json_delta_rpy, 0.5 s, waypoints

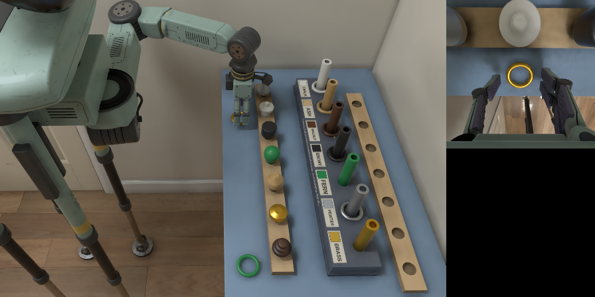R 541 204 38, 0 0 -100, 0 -100 0, 70. Base. Camera 475 -631 901, 1 62 -78, 100 -1 0

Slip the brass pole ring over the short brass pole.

{"arm": {"position": {"x": -1.1, "y": 2.1, "z": -18.4}}, "base": {"forward": 0.1, "left": 0.0, "turn_left": 0.0}}
